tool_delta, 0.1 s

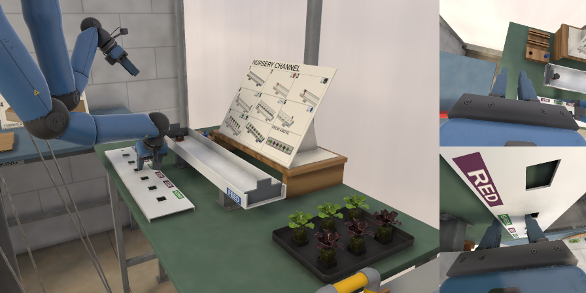R -255 450 1124, -29 79 55, -88 0 -47, 50. L -351 170 1440, 56 76 32, 50 0 -86, 26. Base. Camera 1321, -1 33 95, 100 2 0

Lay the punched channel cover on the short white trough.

R493500490500500500490 L500500500 B500500500
